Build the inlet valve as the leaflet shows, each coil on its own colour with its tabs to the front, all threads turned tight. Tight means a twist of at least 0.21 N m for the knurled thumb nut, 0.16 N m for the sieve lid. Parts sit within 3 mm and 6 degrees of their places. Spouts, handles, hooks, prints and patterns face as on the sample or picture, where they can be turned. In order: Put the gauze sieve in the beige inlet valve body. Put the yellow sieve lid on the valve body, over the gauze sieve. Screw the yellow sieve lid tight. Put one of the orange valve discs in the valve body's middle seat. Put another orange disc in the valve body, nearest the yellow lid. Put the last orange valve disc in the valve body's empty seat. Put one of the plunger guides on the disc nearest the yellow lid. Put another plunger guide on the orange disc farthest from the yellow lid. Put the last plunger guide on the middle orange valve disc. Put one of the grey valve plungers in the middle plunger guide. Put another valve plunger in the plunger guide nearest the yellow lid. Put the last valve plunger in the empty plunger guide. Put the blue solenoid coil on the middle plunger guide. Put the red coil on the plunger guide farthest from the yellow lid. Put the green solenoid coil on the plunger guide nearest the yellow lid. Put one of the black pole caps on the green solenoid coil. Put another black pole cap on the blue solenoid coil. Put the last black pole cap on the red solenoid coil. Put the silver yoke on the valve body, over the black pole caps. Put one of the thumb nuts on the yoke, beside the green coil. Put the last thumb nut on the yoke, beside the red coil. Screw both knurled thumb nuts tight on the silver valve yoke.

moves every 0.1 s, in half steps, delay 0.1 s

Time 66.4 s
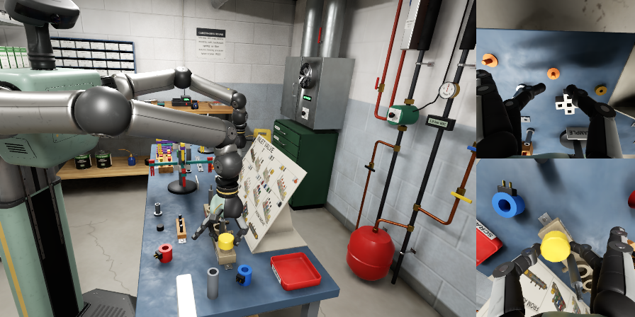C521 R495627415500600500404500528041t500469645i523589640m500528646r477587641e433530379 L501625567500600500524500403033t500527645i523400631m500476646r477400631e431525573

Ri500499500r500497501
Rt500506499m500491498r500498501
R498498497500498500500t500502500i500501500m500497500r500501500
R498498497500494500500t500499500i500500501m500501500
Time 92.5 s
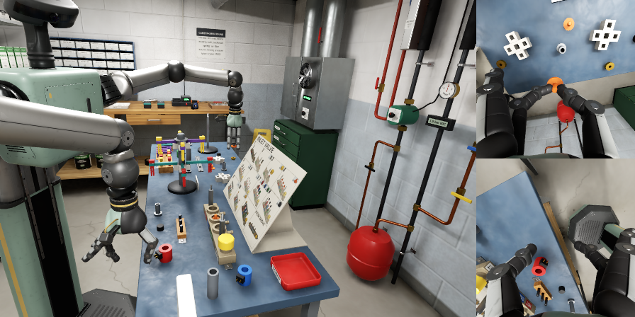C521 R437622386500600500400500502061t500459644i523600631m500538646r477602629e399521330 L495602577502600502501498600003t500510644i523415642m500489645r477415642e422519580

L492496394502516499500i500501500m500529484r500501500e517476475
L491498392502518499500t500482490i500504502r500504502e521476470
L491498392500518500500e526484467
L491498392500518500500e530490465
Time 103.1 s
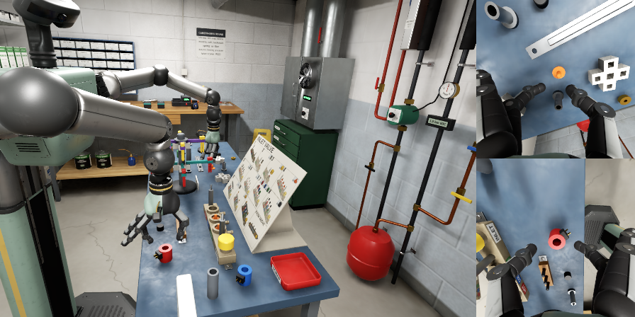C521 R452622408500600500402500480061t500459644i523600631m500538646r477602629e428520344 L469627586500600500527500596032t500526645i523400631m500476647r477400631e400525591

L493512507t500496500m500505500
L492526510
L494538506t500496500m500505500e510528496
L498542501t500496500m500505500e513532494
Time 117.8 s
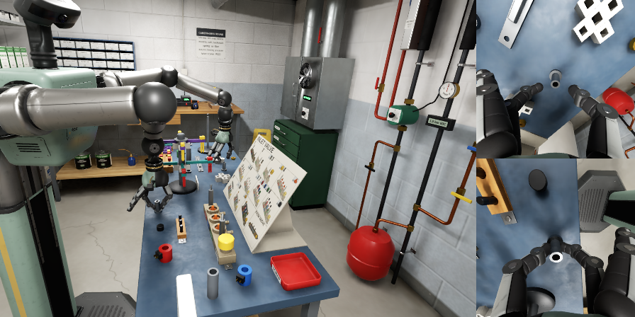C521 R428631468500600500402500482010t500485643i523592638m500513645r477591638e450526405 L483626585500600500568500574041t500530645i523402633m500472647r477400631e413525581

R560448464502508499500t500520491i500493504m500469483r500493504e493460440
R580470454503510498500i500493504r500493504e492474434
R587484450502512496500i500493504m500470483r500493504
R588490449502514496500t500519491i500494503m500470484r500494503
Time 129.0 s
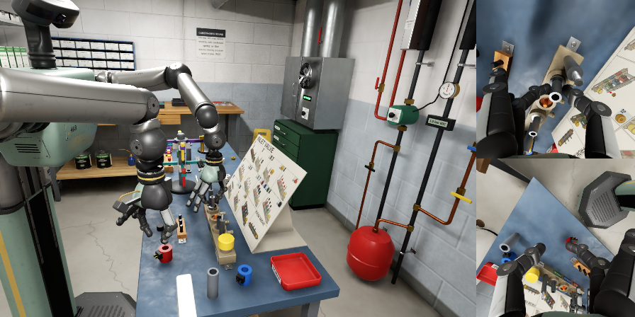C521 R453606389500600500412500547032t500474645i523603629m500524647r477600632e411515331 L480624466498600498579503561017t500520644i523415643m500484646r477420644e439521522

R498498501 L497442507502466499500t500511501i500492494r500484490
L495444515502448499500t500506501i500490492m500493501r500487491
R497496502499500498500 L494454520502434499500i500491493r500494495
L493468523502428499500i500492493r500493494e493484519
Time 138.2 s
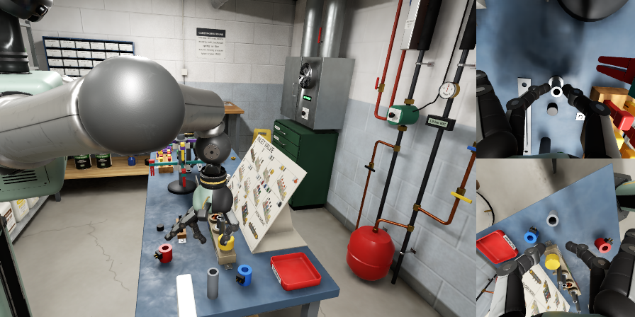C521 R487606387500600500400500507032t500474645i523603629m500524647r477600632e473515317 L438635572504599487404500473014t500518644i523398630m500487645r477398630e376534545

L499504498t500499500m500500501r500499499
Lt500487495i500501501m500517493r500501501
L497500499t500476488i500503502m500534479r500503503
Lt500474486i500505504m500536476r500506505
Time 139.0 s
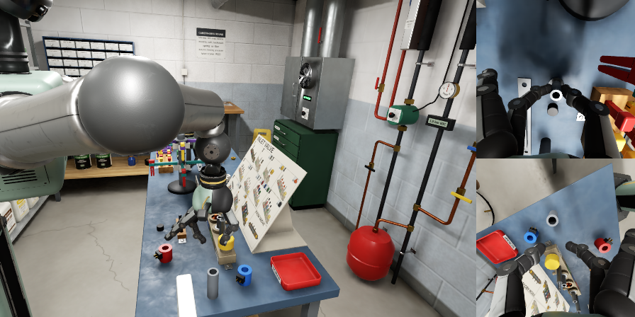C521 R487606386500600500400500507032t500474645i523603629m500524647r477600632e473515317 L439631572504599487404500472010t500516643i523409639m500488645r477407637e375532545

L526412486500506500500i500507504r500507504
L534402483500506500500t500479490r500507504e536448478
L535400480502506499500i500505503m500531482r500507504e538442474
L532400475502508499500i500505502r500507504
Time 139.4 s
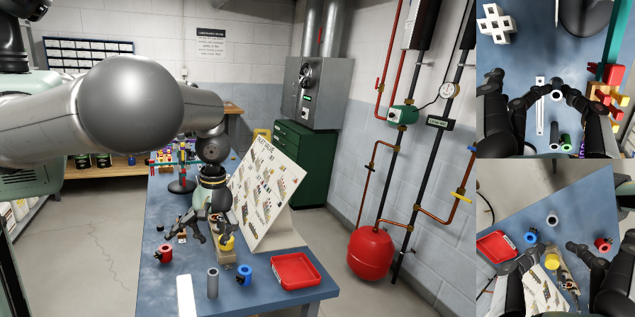C521 R488606386500600500400500507032t500474645i523603629m500524647r477600632e473515317 L446611569504599487403501477010t500516644i523416642m500488645r477415642e380520542

L530404469502508499500t500480491i500504502r500506503
L529404460502510499500i500503501r500505502e529444467
L525408454502510499500i500503501m500530483e524434463
L525408446502512499500e519438462
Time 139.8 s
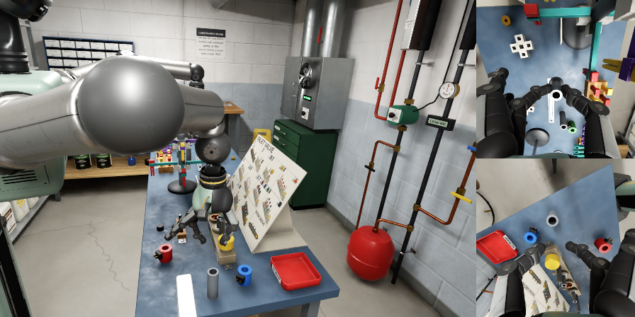C521 R487606386500600500400500507032t500474645i523603629m500524647r477600632e473515317 L452592562504599488401502483010t500516644i523420644m500488645r477421645e383512538

L523414438502512499500e516440462
L520424431502512499500e512444462
L522434422501514497500e508446460
L521450413501516497500e508458467
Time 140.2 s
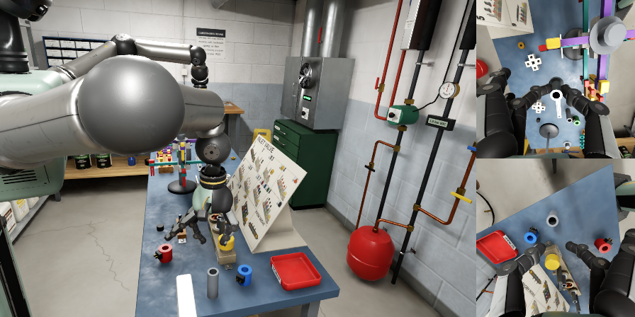C521 R487606386500600500400500507032t500474645i523603629m500524647r477600632e473515317 L459573546505599489400504494010t500516644i523423645m500488645r477423645e384494528

L521466406501516497500e510472475
L524488400501516497500
L523508398502518496500
L522524399502518496500
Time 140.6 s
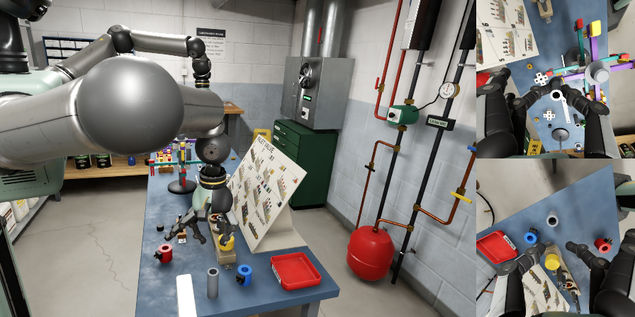C521 R487606386500600500400500507032t500474645i523603629m500524647r477600632e473515317 L464569527505599490400506505010t500516644i523423645m500488645r477423645e385490525

L520534405501516497500
L521542406501516497500e532514487
L520546407500516496500e535516485
L519550410500516496500e541524486
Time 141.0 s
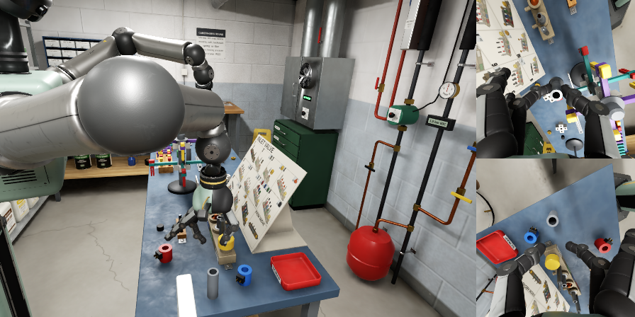C521 R488606386500600500400500507032t500474645i523603629m500524647r477600632e473515317 L470577506506599490402508518010t500516644i523423645m500488645r477423645e390492523

L519554410501514497500e548536486
L521556413501512497500e551536480
L521558416500512496500e550534474
L521562416500512496500e551534468
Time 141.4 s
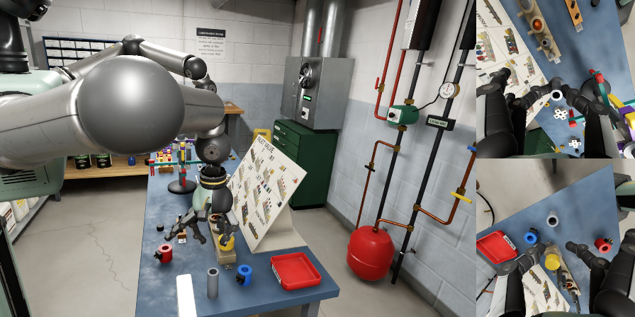C521 R488606386500600500400500507032t500474645i523603629m500524647r477600632e473515317 L475589486507599490404509528010t500516644i523423645m500488645r477423645e399498519

L519562422501510497500
L521564421499508498500
L522566422499508498500
L521566425501506497500
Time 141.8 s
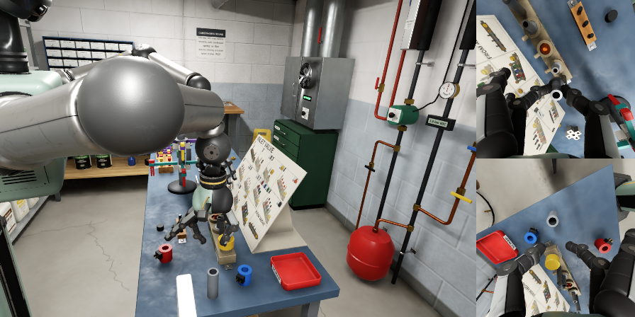C521 R488606386500600500400500507032t500474645i523603629m500524647r477600632e473515317 L481606466507599490407511536010t500516644i523423645m500488645r477423645e413509509

L519568429501506497500
L514560444e536538456
L507548462499504498500
L502526485
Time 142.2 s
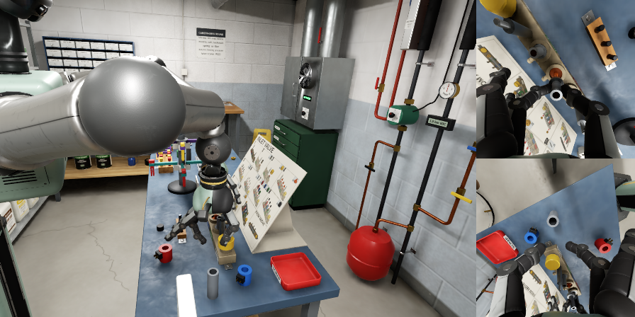C521 R488606386500600500400500507032t500474645i523603629m500524647r477600632e473515317 L484618454508599490408511538010t500516644i523423645m500488645r477423645e420516501

L499508498
hold
hold
hold
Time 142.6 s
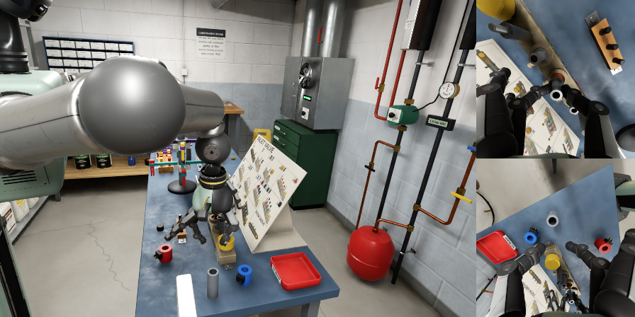C521 R487606386500600500400500507032t500474645i523603629m500524647r477600632e473515317 L485620453508599489409512539010t500516644i523423645m500488645r477423645e422518499

hold
hold
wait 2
L494502501
L493508500
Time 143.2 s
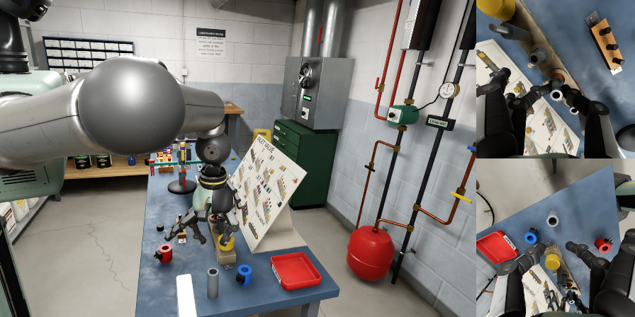C521 R488606386500600500400500507032t500474645i523603629m500524647r477600632e473515317 L485620453508599489409512539010t500516644i523423645m500488645r477423645e422518499

L494514499
L498516501
L500514500
L497510499
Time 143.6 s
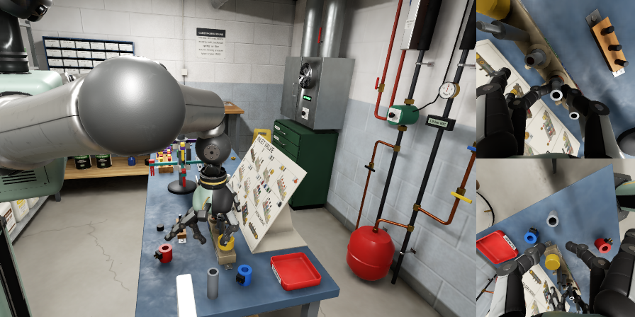C521 R488606386500600500400500507032t500474645i523603629m500524647r477600632e473515317 L485624452508599489409512539010t500516644i523423645m500488645r477423645e422520499

L493506500
L491502501
L496500500497500507500t500481492
L503502501494500513500
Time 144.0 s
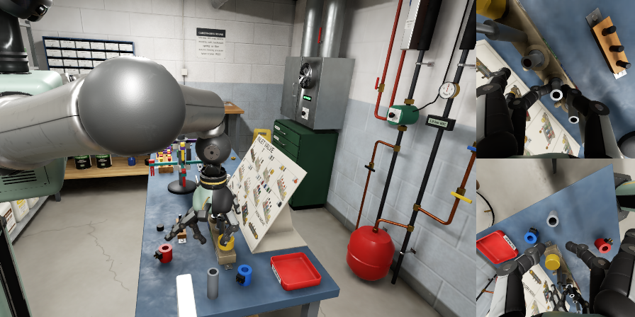C521 R487606386500600500400500507032t500474645i523603629m500524647r477600632e473515317 L484625452506599488408510539010t500516644i523423645m500488645r477423645e423521499

L505506504495500515500
L504504502496500512500
L501500502497500507500
Lt500481492m500529484
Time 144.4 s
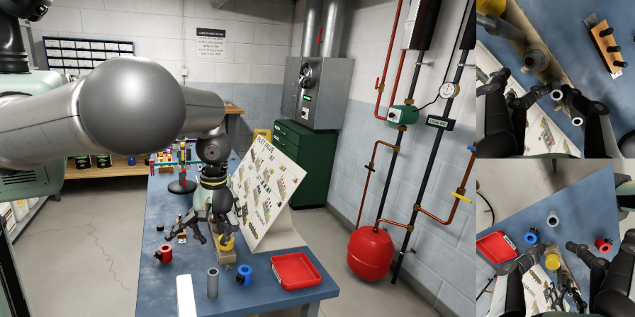C521 R488606386500600500400500507032t500474645i523603629m500524647r477600632e473515317 L485626453497599485408503539010t500516644i523423645m500488645r477423645e425524495

Lt500482492m500528484
L496498500500500500500
Lt500486494m500522489
L498500501t500495498m500508497
L498500501t500501500m500500501
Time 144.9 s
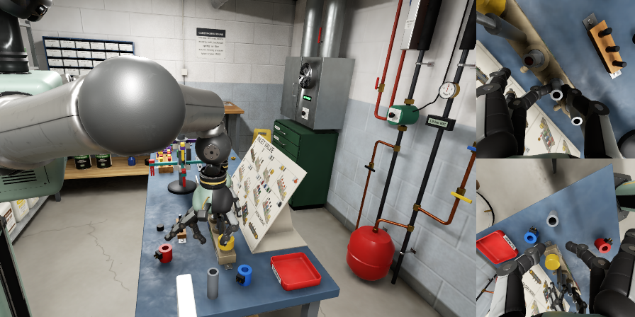C521 R488606386500600500400500507032t500474645i523603629m500524647r477600632e473515317 L485626453497599485408503539011t500516644i523423645m500488645r477423645e425524495

Lm500499500
Lt500501500
L497494499t500501500m500500499
L497486499t500503500m500498499
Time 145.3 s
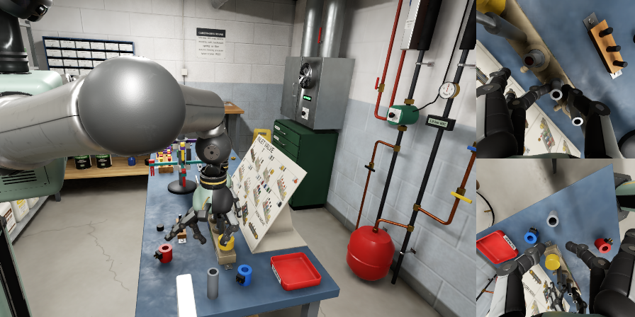C521 R488606386500600500400500507032t500474645i523603629m500524647r477600632e473515317 L485627453497599485408503539015t500518644i523423645m500486646r477423645e425524495

L496468500t500507500i500492496m500492500r500492496
L495452503t500508500i500486492m500490500r500486492
L492440505t500506500i500486492m500492501r500486492e489460502
L481440512t500503500i500487492r500487492
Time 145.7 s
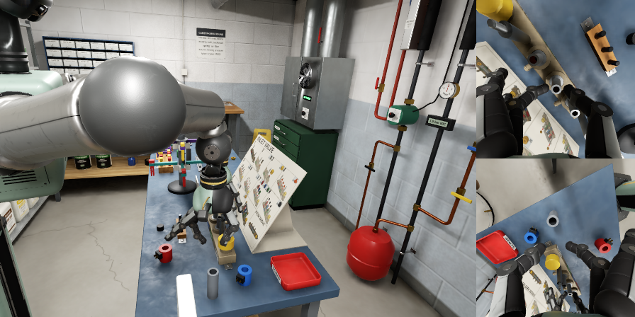C521 R488606386500600500400500507032t500474645i523603629m500524647r477600632e473515317 L485619453497599485408503539028t500524645i523414641m500478646r477414640e423518496

L453454530502502499500i500490493r500490494
L424474548503502501500i500492494r500492494
L410486559503502501500i500493495r500494495
L408490560504504500500e443478571
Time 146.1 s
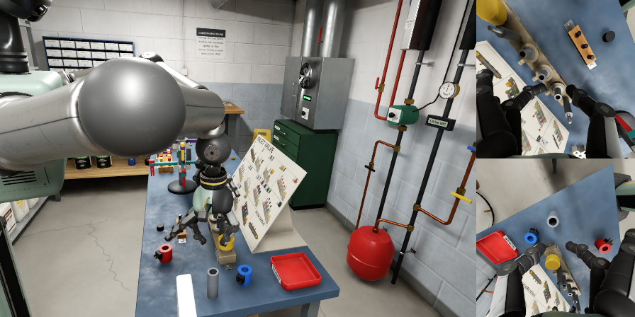C521 R488606386500600500400500507032t500474645i523603629m500524647r477600632e473515317 L474611460498599487408503540032t500526645i523402633m500476646r477401633e413511510

L408492556504504500500i500497498r500497498e442476562
L409490555507504500500i500499499
L409492557507506500500r500496496
L409492557506506499500
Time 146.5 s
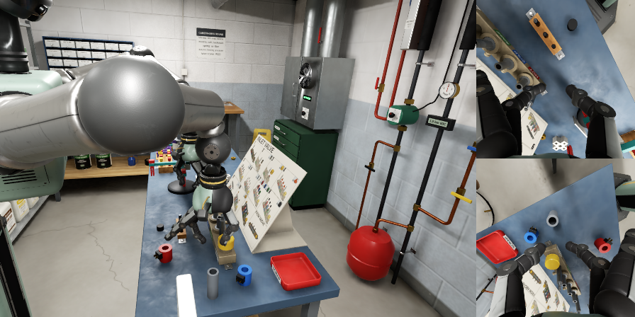C521 R488606386500600500400500507032t500474645i523603629m500524647r477600632e473515317 L456609472498600490409503542032t500526645i523398629m500476646r477400632e403507521

L410492559506504499500e428488550
L408492560507504500500i500498498e426486544
L409492557507504500500e422490542
L409492557506504499500e414494540
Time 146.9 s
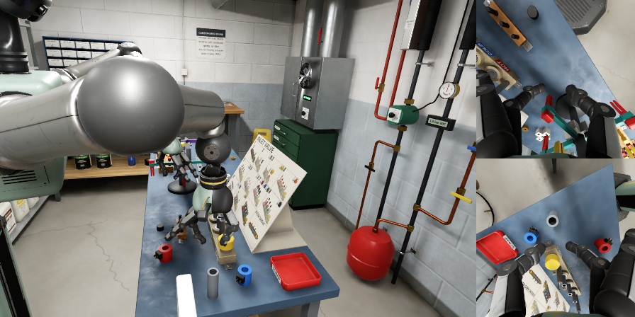C521 R488606386500600500400500507032t500474645i523603629m500524647r477600632e473515317 L436608484499600495411502546032t500526645i523399631m500476646r477398629e386504533

L409492557504504500500e407504540
L412492555503502501500e405510536
L425494547503502501500
L443494533
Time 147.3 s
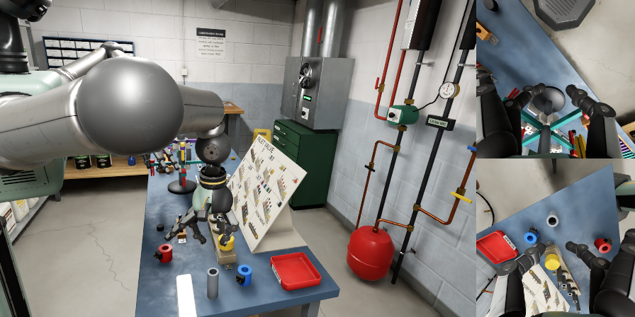C521 R487606386500600500400500507032t500474645i523603629m500524647r477600632e473515317 L417606497500600499412501548032t500526645i523399631m500476646r477398629e365505542

L468496517
hold
hold
hold
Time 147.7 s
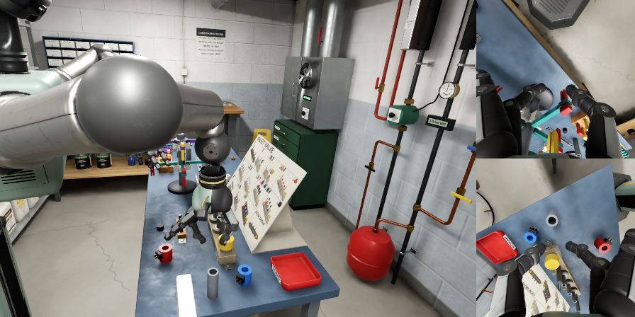C521 R487606386500600500400500507032t500474645i523603629m500524647r477600632e473515317 L409605502500600499413501549032t500526645i523399631m500476646r477398629e355507545

hold
hold
R487504520
R474510542
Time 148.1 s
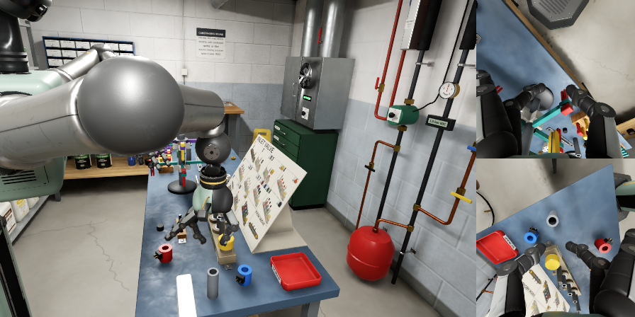C521 R487606386500600500400500507032t500474645i523603629m500524647r477600632e473515317 L409605502500600499413500549032t500526645i523399631m500476646r477398629e355507544

R462516564
R454520581500498500500
R449520589e533486597
R448520587e526490602
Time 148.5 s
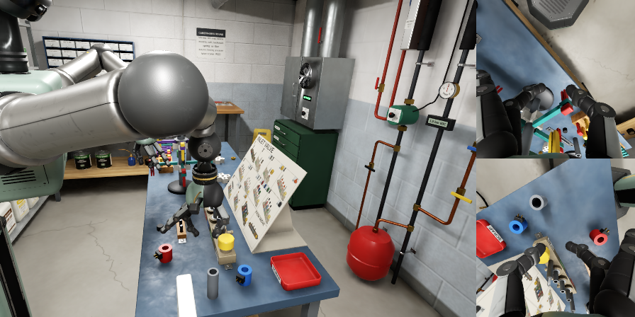C521 R480610400500600500400500507032t500474645i523603629m500524647r477600632e479513331 L409605502500600500413500549032t500526645i523399631m500476646r477398629e355507544

R448520587502498499500e521496605
R448522587
R451520587501498502500
R451522587501496502500
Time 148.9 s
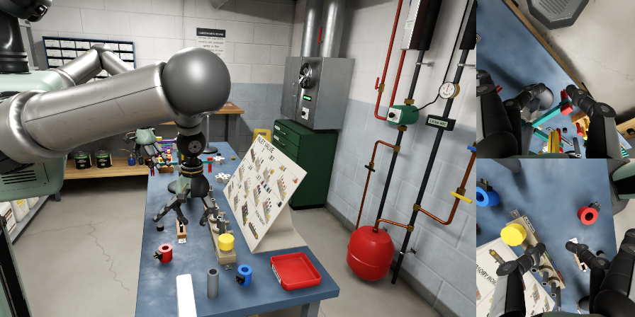C521 R469614419501600500400501506032t500474645i523603629m500524647r477600632e484512354 L409605502500600500413500549032t500526645i523399631m500476646r477398629e355507544

R450522586
R451520583e488512602
R459516570
R468512551
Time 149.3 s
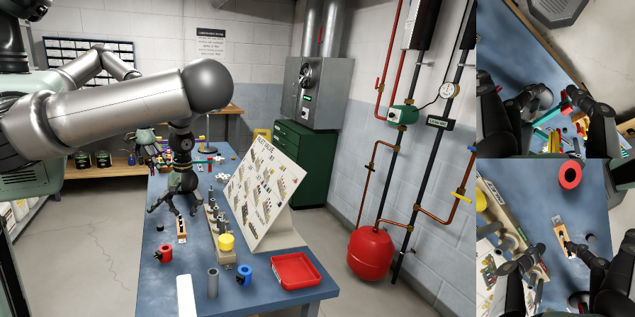C521 R458620439500600500400500504032t500474645i523603629m500524647r477600632e483515378 L409605502500600499413500549032t500526645i523399631m500476646r477398629e355507544

R483506525
hold
hold
R500500496
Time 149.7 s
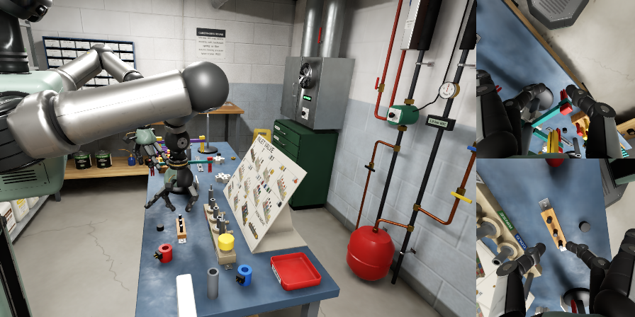C521 R454621446500600500400500504032t500474645i523603629m500524647r477600632e482516386 L409605502500600499413500549032t500526645i523399631m500476646r477398629e355507544

hold
hold
R501498497
R502500496
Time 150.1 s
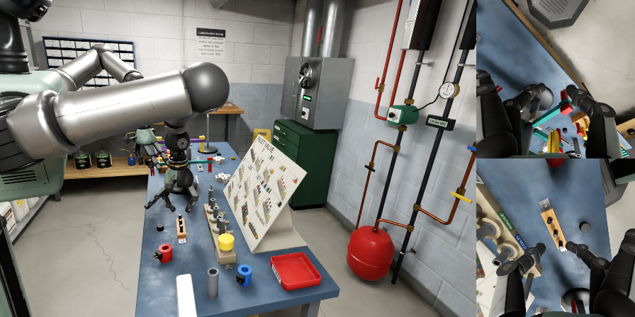C521 R454622446500600500400500504032t500474645i523603629m500524647r477600632e482517386 L409605502500600499413500549032t500526645i523399631m500476646r477398629e355507544

R501500494
hold
hold
hold
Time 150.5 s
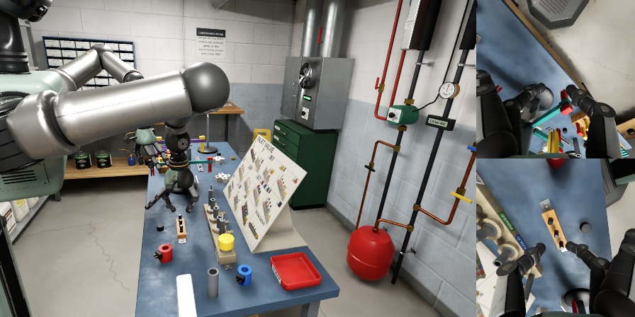C521 R455622446500600500400500504032t500474645i523603629m500524647r477600632e482517385 L409605502500600499413500549032t500526645i523399631m500476646r477398629e355507544

R498512497t500502500m500498500r500503497
R497526495t500505498i500499501m500493498r500502498
R497534495t500502500i500500499m500499500r500503497
R498532497i500500499m500500501r500503498
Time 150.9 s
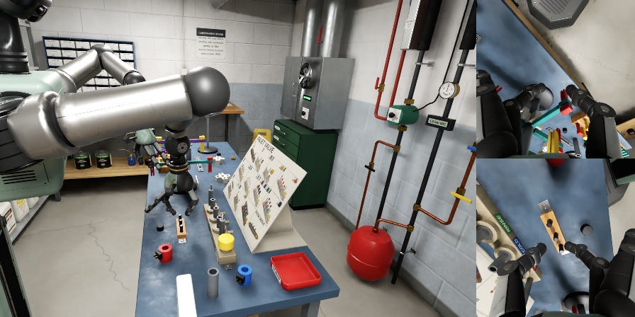C521 R454626445500600500400500504026t500477645i523602629m500521646r477599632e482519386 L409605502500600499413500549032t500526645i523399631m500476646r477398629e355507544

R498524497i500501499m500502501
R499514498r500504496
R499506498r500502498
hold
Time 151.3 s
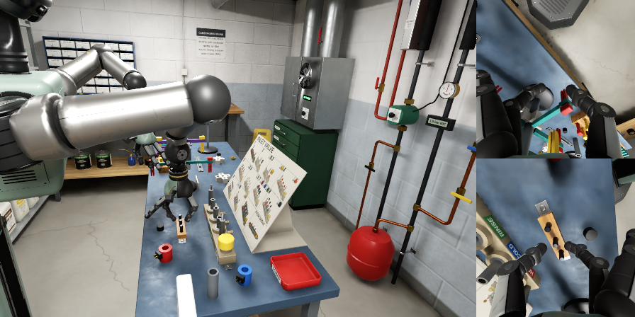C521 R454631445500600500400500504028t500476645i523603628m500522647r477602630e483523387 L409605502500600499413500549032t500526645i523399631m500476646r477398629e355507544

hold
R500504496t500504500m500496500
R500508496t500505500m500495500
R499508498t500505500m500495500
R499506498t500505500m500494500
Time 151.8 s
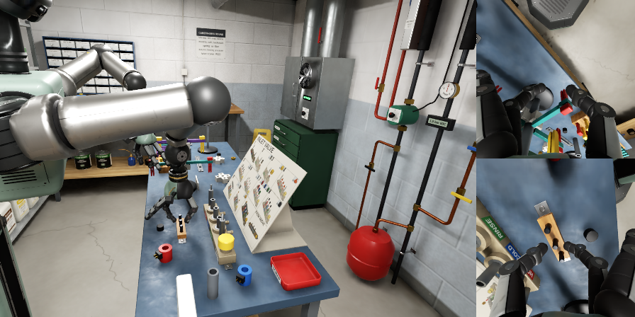C521 R454632445500600500400500504023t500479645i523603629m500520647r477603629e483524387 L409605502500600499413500549032t500526645i523399631m500476646r477398629e355507544

Rt500505500m500495500
Rt500505500m500494500
Rt500505500m500494500
Rt500501500m500498500
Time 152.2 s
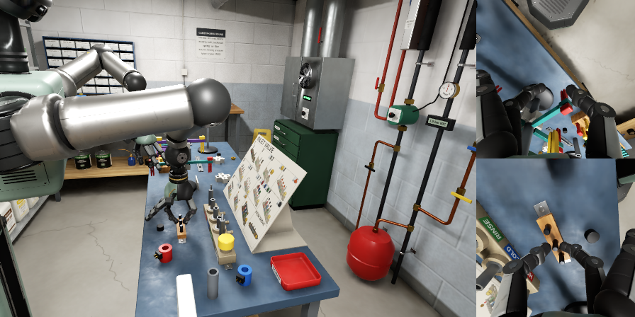C521 R454633445500600500400500504012t500484645i523603629m500514647r477603629e483524388 L409605502500600499413500549032t500526645i523399631m500476646r477398629e355507544

Rt500507497i500497502m500489495r500498502
R499494498t500513494i500494505m500480490r500494505
R499476498t500516493i500494505m500477488
R501456497t500517492i500494505m500477487r500494505e496468493
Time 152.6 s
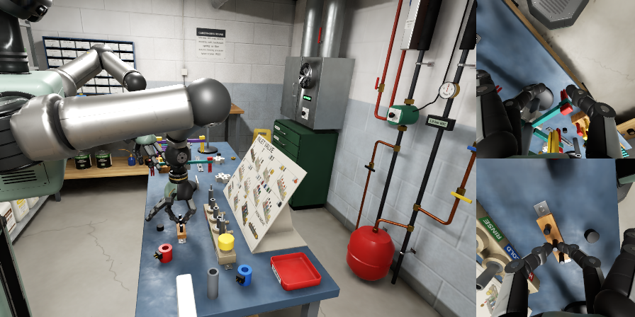C521 R454632445500600500400500504004t500487644i523599632m500509646r477599632e483523387 L409605502500600499413500549032t500526645i523399631m500476646r477398629e355507544

R506434499500502500500i500494505m500476487r500494505e493452488
R518422503500508500500i500493505r500493505
R550430509500514500500i500493504r500493505
R581444515501520502500t500515493i500493504r500494504
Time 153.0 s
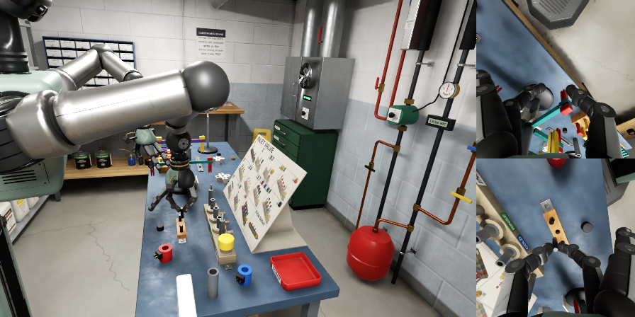C521 R456619446500600500400500507004t500488644i523593637m500509646r477593637e482515384 L409605502500600499413500549032t500526645i523399631m500476646r477398629e355507544

R598456521499522503500i500493504m500477488r500494504
R600468520499518503500i500493504
R581490515500514500500i500493504
R556508510i500493503
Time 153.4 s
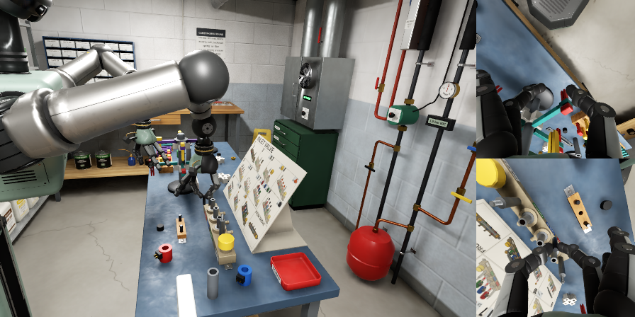C521 R476610450498600500402498521004t500488644i523585642m500509646r477586642e482511381 L409605502500600499413500549032t500526645i523399631m500476646r477398629e355507544

R527508505501502497500
R507502500502502499500
hold
hold
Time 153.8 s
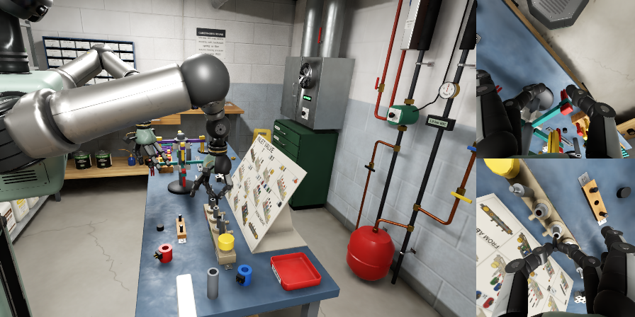C521 R484611452499600500403499525004t500488644i523578645m500509646r477585642e482513382 L409605502500600499413500549032t500526645i523399631m500476646r477398629e355507544

R497504499500500500500
R497510502499500503500e499506510
R497514499e500506507
R499514498e502510503
